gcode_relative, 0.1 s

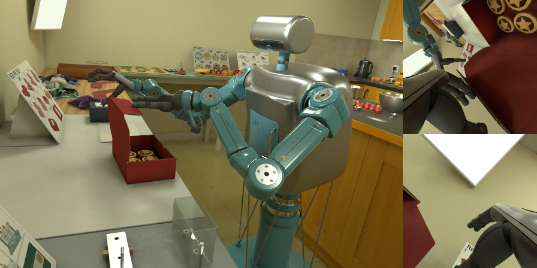R 729 -240 221, 86 20 -47, 46 11 88, 88, tips 15 -6 124, 21 96 127, 4 99 125. L 622 12 235, 100 9 -1, -9 99 14, 46, tips 15 -16 124, 24 -77 126, 4 -77 125. Base. Camera 784 923 458, -36 -88 -31, -93 35 10

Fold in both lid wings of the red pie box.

T1 G91 G1 X0.0 Y0.0 Z0.0 A0.0 B0.0 C0.0 S88.3
T2 G91 G1 X-2.2 Y10.9 Z13.2 A0.0 B0.0 C0.0 S45.5
T2 M100 (index) -1.6 -0.2 -0.1
